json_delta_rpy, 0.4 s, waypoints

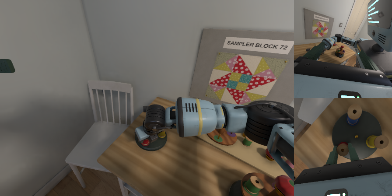R 581 -96 846, 35 11 -93, 28 -96 0, 32. L 374 163 1277, -5 -100 -7, -99 4 12, 110. Base. Camera 198 -19 1337, 81 -18 -55, -22 -98 0

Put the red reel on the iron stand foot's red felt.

{"right": {"position": {"x": -0.3, "y": 0.0, "z": -1.2}, "grip": 0.38}, "base": {"forward": 0.0, "left": 0.2, "turn_left": 0.0}}
